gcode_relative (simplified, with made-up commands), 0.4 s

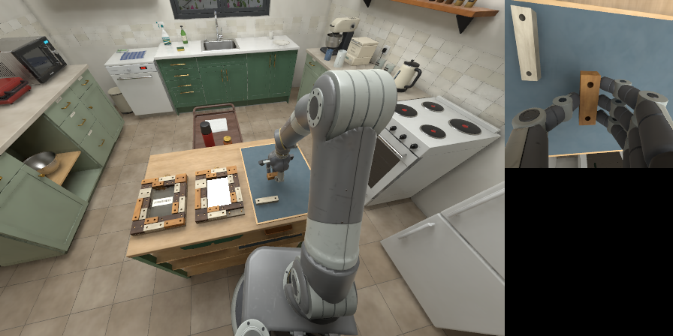R 560 59 96, 12 3 -99, 96 26 12, 24, tips 0 -25 176, 30 23 178, 0 22 179, -30 22 178. Base. Camera 16 160 814, 63 3 -78, 4 -100 0

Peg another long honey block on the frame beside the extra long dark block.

G91 G1 X-66.7 Y70.6 Z0.0 A-0.1 B0.1 C-0.5 S9.4
